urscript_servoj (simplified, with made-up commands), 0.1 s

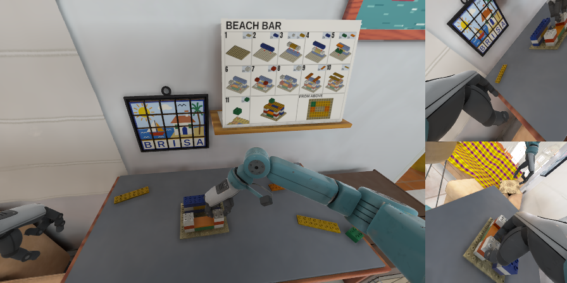R joints 54 43 -53 112 79 -70 -29, 435 -118 76, 0 0 -100, 14 99 0, 16, tips 15 24 124, 15 64 125, 6 45 63. L joints 95 84 -91 129 71 -52 27, 440 301 153, 0 -1 -100, -91 42 0, 26, tips 15 -18 124, 15 -75 125, 7 -44 74. Torso joints 274. Base. Head -16 34. Camera 166 -24 548, 80 -23 -56, -28 -96 0
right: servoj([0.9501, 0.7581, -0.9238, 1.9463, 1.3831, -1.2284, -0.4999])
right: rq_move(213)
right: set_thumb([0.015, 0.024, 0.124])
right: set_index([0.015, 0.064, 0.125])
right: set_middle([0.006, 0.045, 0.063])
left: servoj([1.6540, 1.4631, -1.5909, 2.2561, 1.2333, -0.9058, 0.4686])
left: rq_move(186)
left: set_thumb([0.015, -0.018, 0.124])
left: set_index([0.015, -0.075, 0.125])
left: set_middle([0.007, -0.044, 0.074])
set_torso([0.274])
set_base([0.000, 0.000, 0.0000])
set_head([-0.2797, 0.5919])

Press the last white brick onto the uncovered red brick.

right: servoj([0.9459, 0.7562, -0.9252, 1.9415, 1.3820, -1.2250, -0.5031])
right: rq_move(253)
right: set_thumb([0.016, 0.030, 0.123])
right: set_index([0.016, 0.057, 0.123])
right: set_middle([0.006, 0.044, 0.064])
left: servoj([1.6551, 1.4626, -1.5901, 2.2554, 1.2347, -0.9069, 0.4680])
set_base([0.000, 0.000, -0.0006])
set_head([-0.2781, 0.5921])
